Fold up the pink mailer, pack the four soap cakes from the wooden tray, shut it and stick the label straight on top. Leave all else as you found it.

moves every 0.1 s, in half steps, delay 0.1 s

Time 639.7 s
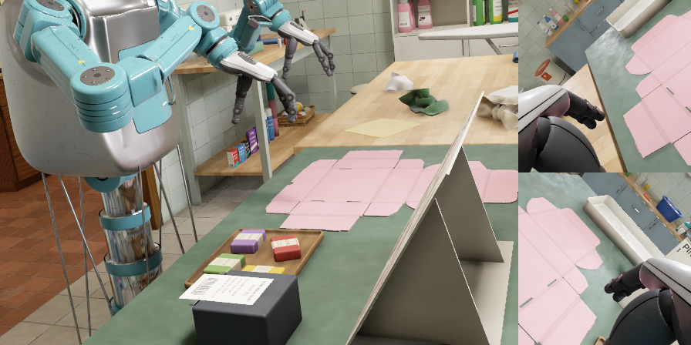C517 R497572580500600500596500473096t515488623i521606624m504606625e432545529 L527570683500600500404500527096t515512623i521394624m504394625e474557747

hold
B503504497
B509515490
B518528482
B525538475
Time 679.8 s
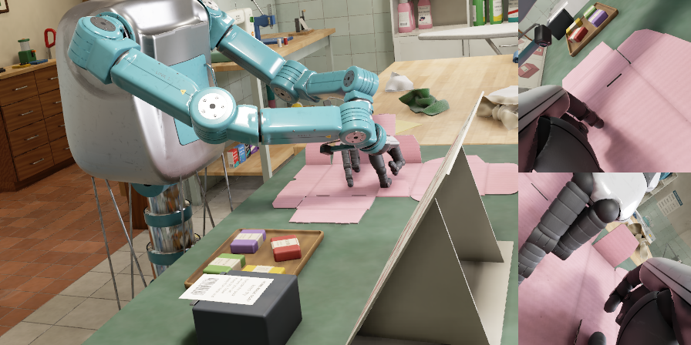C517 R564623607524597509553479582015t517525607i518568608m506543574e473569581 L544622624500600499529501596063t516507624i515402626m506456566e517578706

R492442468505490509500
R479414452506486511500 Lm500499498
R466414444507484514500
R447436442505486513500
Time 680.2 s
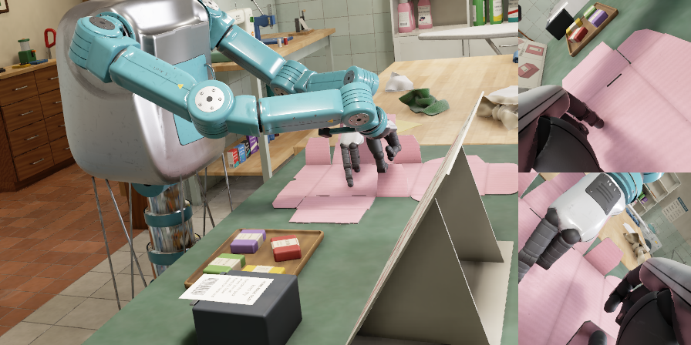C517 R560610600518597513548479585014t517526606i518568608m506543574e473565576 L544622624500600499529501596063t516507624i515402626m506456564e517578706

R424466443502490510500e444508428
R406490446500494509500
R399502452500494509500
R399512467501494507500
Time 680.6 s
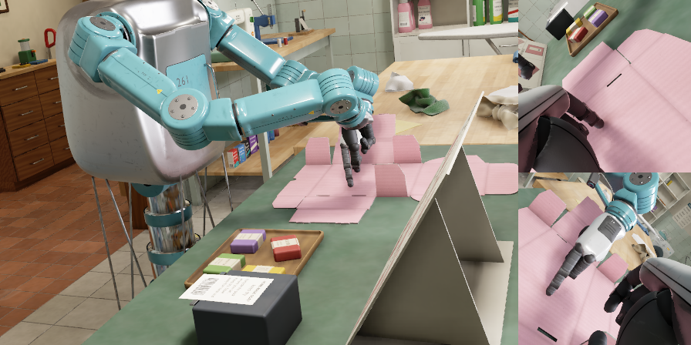C517 R543603589511598515544482588014t517526606i518568608m506543574e463566562 L544622624500600499529501596064t516507624i515402626m506455563e517578706

R396526488499496506500
R397540508498498506500
R400548520
R408552526498500504500
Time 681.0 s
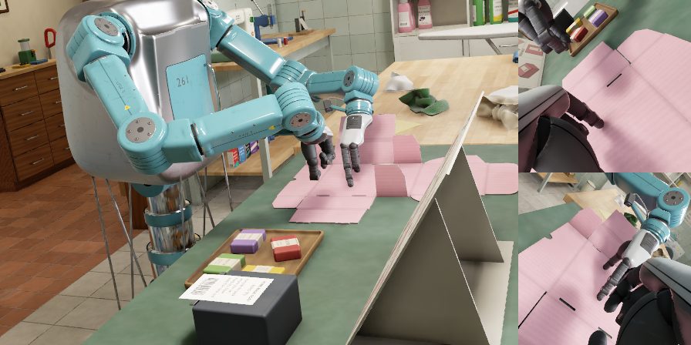C517 R521609587508599514542485589014t517526606i518568608m506543574e443572553 L544622624500600499529501596064t516507624i515402626m506455563e517578706

R417556525
R439562520
R468566508
R492554503
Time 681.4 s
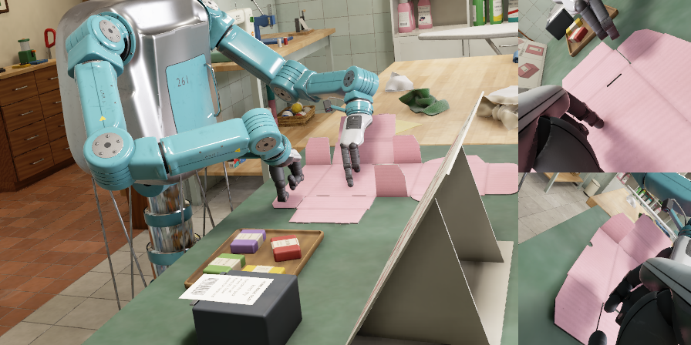C517 R505621592507599513543486589014t517526606i518568608m506543574e426577550 L544622624500600499529501596064t516507624i515402626m506455563e517578706

R503532503
R507514509
R510506517
R509504519t500500501
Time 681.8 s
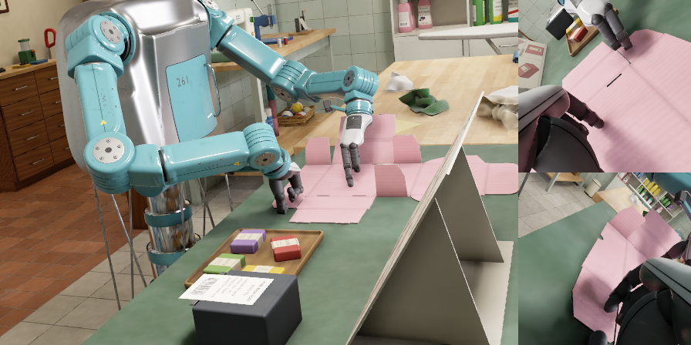C517 R505626593506599513543486589014t517526606i518568608m506543574e425579552 L544622624500600499529501596064t516507624i515402626m506455563e517578706

R507504514
R506502511
R506496511504498500500t500503500
R506488511508498497500t500503499
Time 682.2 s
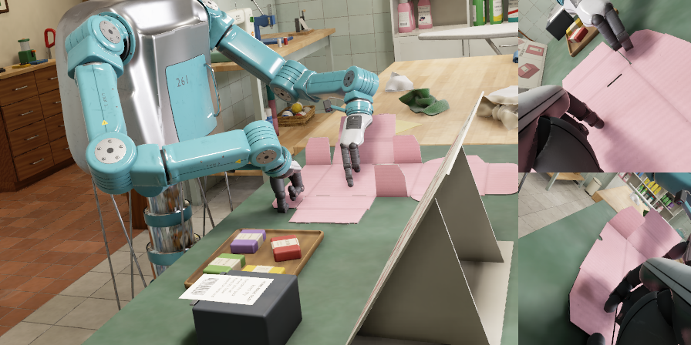C517 R506626594506599512543486589017t517524608i518568608m506543574e426580553 L544622624500600499529501596064t516508624i515402626m506455563e517578706

R505482509513500495500t500504498
R505476509518500493500t500506497e491498496
R506472511519500491500t500507497
R510468517518500493500t500508497
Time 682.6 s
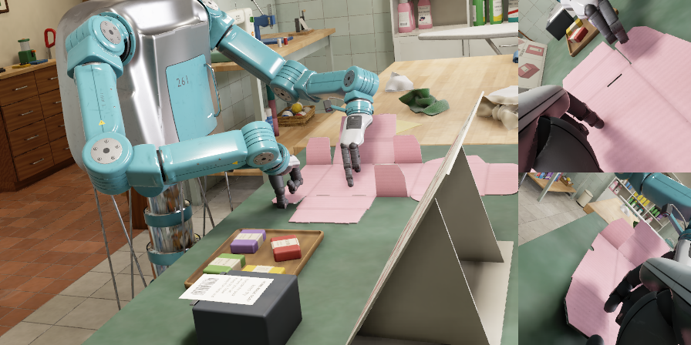C517 R506622595510597521542476588018t517522608i518568608m506543574e425579552 L544622624500600499529501596064t515508624i515402626m506455563e517578706

R511464524516500494500t500508497
R513464530513500495500t500505498 Li501509501
R515462531511500494500t500499501
R519466541t500497501
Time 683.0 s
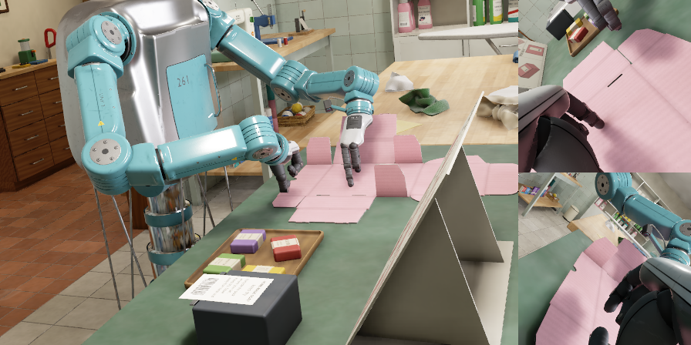C517 R508614601515594531540465585011t517530605i518568608m506543574e424580552 L544622624500600499529501596063t515507624i515403626m506455563e517578706

R523476553t500497501 Lt500488502i500508502
R527492559497500503500 Lt500489502i500507502
R526506561491500505500 Lt500491501i500506501
R526520557486500507500 Lt500489502i500507501
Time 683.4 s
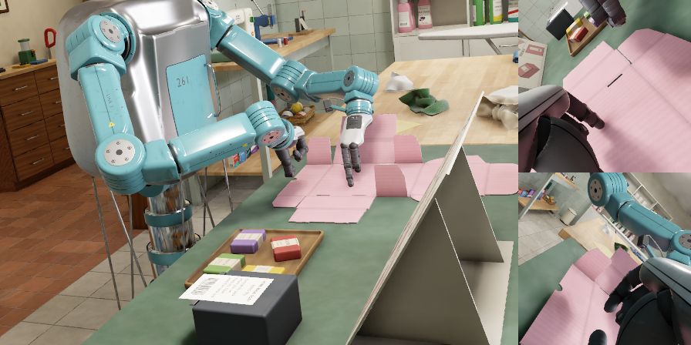C517 R512610612515594531540465585013t517527606i518568608m506543574e430581555 L544622624500600499529501596062t515507624i515403626m506455563e517578706

R522532551483500508500 Lt500484502i500512501
R519540541486500507500 Li501512502
R514546532489500504500 Lt500486502i501510502
R512544523492500503500 Lt500488502i501508502
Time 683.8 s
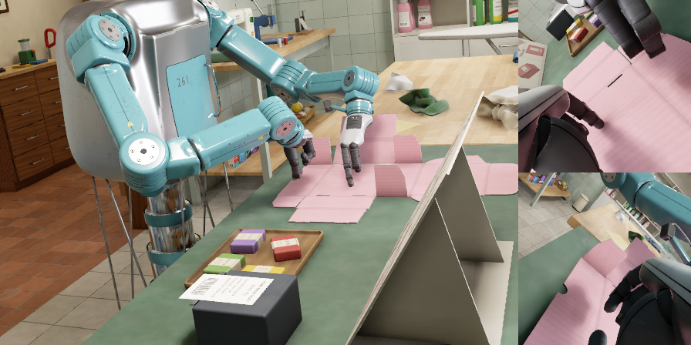C517 R516617622510597521542477588014t517527606i518568608m506543574e439583561 L544622624500600499529501596063t515507624i515403626m506455563e517578706

R509536515 Lt500490502i500507501
R505524509 Li500506501
Lt500489502i500507501
hold
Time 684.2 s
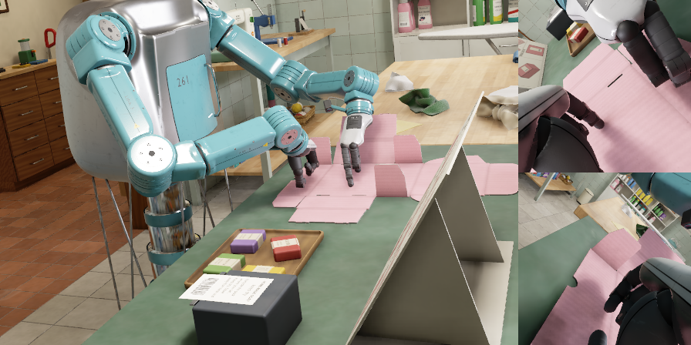C517 R517623625509598519542479588014t517527606i518568608m506543574e441585565 L544622624500600499529501596063t515507624i515403626m506455563e517578706

hold
R491486466497500501500
R478468430495502502500
R471460411494502504500 Lt500490501i500506501
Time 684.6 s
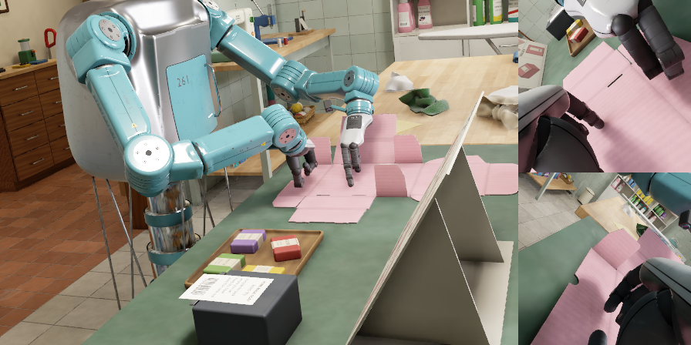C517 R515621620509598517542481589014t517527606i518568608m506543574e440585563 L544622624500600499529501596063t515507624i515403626m506455563e517578706

R469464415496500505500
R470474413496500505500
R470490413497500503500 Lt500491502i500505501m500500501
R473520425497500503500 Lt500492502i500504501m500500502
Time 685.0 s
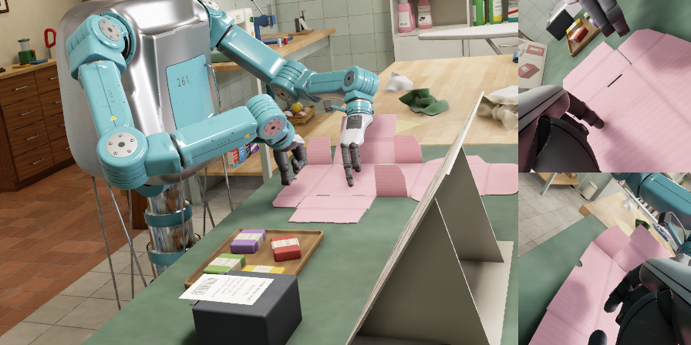C517 R508614602507599514543485589014t517527606i518568608m506543574e432578552 L544622624500600499529501596063t515507624i515403626m506455563e517578706

R481546444 Lt500494501i501503500m500501503
R492558468 Li501502500m500501503
R498556488 Lt500493501i500504500m500501503
R502540501 Li500503501
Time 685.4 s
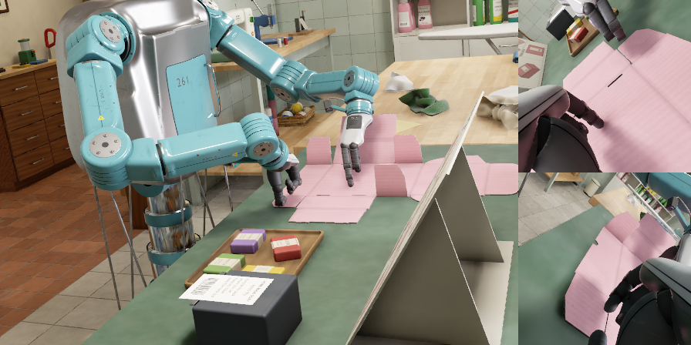C517 R505623592506599513543486589014t517527606i518568608m506543574e425577550 L544622624500600499529501596063t515507624i515402625m506456566e517578706

R505520504 Lt500494502i500502501
R509508515 Lt500495501m500500502
R512506523 Lt500496501i500501500m500500502
R509504519t500499501 Lt500494501i500502500m500500502
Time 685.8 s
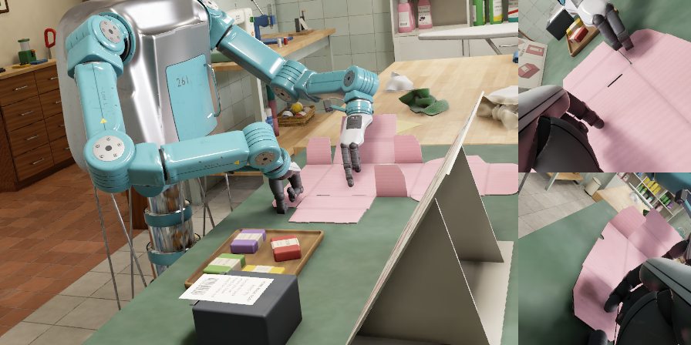C517 R505626594506599512543486589014t517527606i518568608m506543574e426579551 L544622624500600499529501596062t515507624i515403626m506457569e517578706

Lt500493501i500503500
R504500511504500500500 Lt500494501
R504492511505500498500t500502500 Li500501500
R505486509511500496500t500503499 Lt500495501
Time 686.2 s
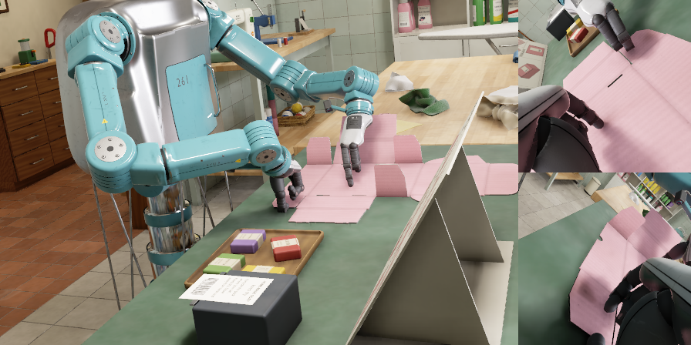C517 R506626594506599513543486589017t517524608i518568608m506543574e426579552 L544622624500600499529501596063t515508624i515403625m506457570e517578706

R505480509517500492500t500504498 Lm500500501
R505476509519500491500t500506497 Lt500496501i500500501
R505472513518500493500t500506497 Lm500500502
R509466519517500492500t500507497
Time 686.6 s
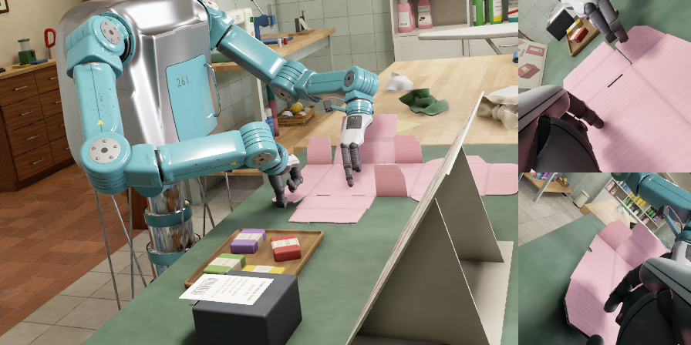C517 R506621595512597523543475587018t517523608i518568608m506543574e424579552 L544622624500600499529501596063t515508624i515403626m506457571e517578706

R512464527516498494500t500508497 Lt501495501i501501500
R516464538513498495500t500508497 Lt501491502i501504500m500500499
R522466549511500496500t500508498 Lt501489502i501506501m500500497
R525478559 Lt501490502i501506501
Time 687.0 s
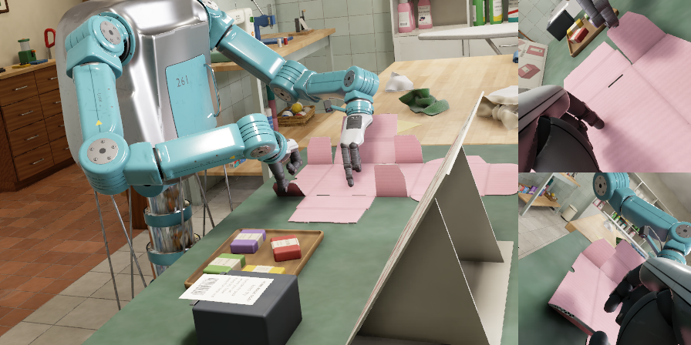C517 R508613600516594531541465584014t517527603i518568608m506543574e424579552 L544622624500600498529501596063t514508624i515403626m506457571e517578707

R527490564499500502500e536506513 Lt501491502i501504501m500500497
R529504565494498504500t500499504 Lt501493501i501503500m500500497
R528518562491498507500t500496504 Lm500500499
R524528556486500507500t500496503 Lt500494501i500502500
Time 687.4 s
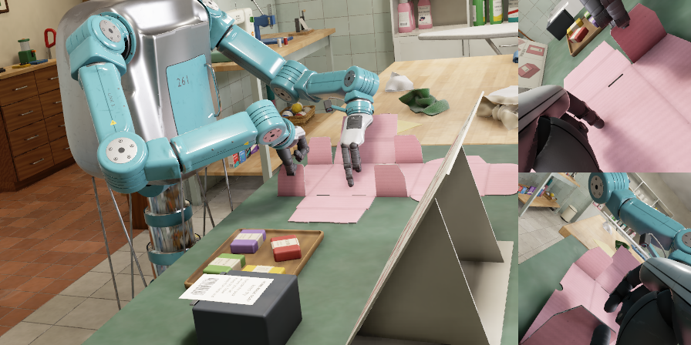C517 R513611613514594530541467585009t517532604i518568608m506543574e431581555 L544622624500600499529501596063t515507624i515403625m506456567e517578706

R519536547484502506500t500496502 Lm500500502
R516540538487500505500t500496502 Lt500495501i500501501
R514542528491500505500 Lm500500502
R510540517t501497501 Lt500496501m500500502
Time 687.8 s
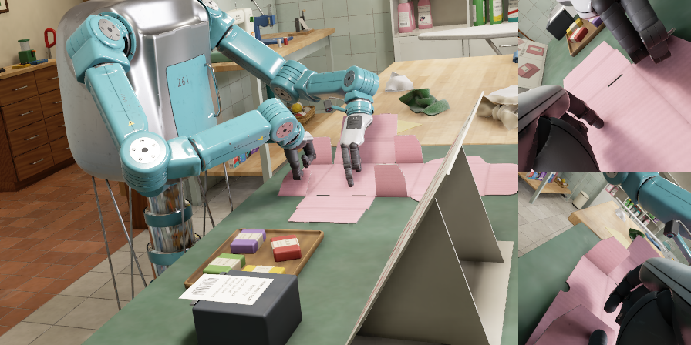C517 R516618622510597520542478588013t517527607i518568608m506543574e439583560 L544622624500600499529501596063t515507624i515402626m506457569e517578706

R507532509497500501500 Lm500500502
R505518504t501499500 Lm500500502
hold
Lt501495501
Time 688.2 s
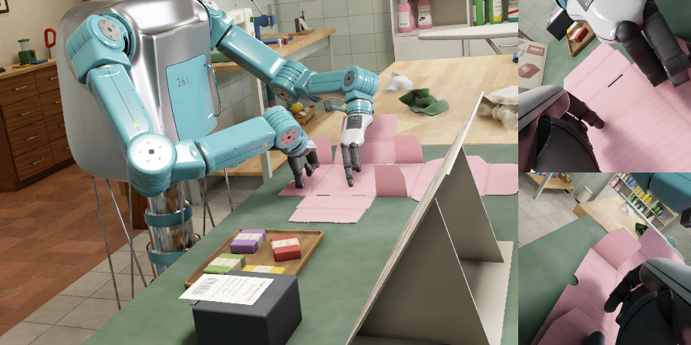C517 R517623624509598518543480588015t518525607i518568608m506543574e441585564 L544622624500600499529501596063t514508624i515403626m506457572e517578706

Li501501500
Rt500500499 Lm500500499
Li500501500
Rt499501500
Rt499501500 Li500501500
R502496496 Lt500496501m500500501
R495464482
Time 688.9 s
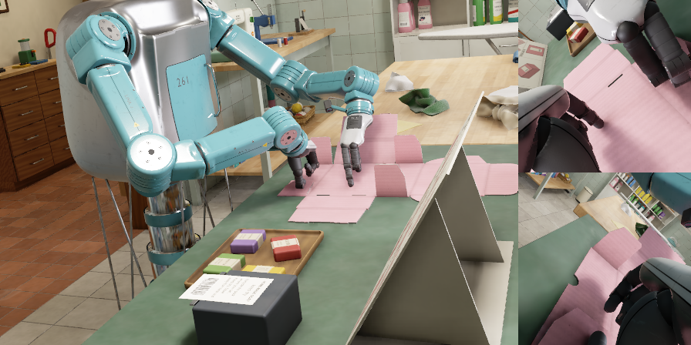C517 R517623624509598518543479588014t517526606i518568608m506543574e441585564 L544622624500600499529501596063t515508624i515402625m506457571e517578706

R489430465502502501500 Li501500500
R486416451502504501500 Lm500500501
R489422441500506500500
R493448425499514502500 Lm500500501
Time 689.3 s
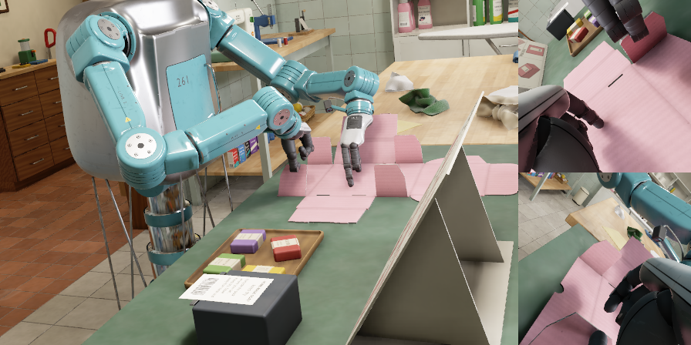C517 R514609617510598519544479587014t517526606i518568608m506543574e439580557 L544622624500600499529501596063t515508624i515402625m506457572e517578706

R498474408498522504500 Lt500497501
R500492400498526504500
R501498398499528502500
R501504398497528503500
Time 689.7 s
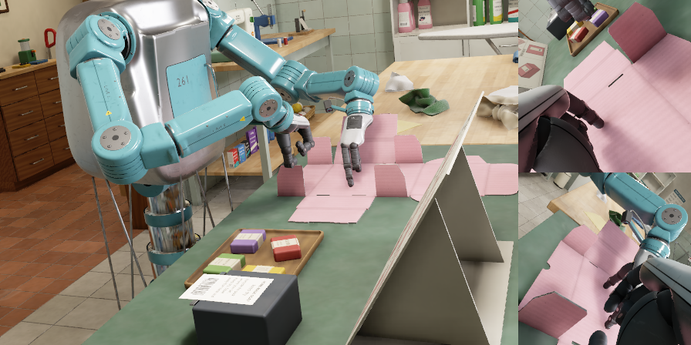C517 R513603597511598516558481579014t517526606i518568608m506543574e431574549 L544622624500600499529501596063t515508624i515403625m506457573e517578706

R500512400497526503500
R498534408497526503500
R496556418497524503500
R497572431496520505500
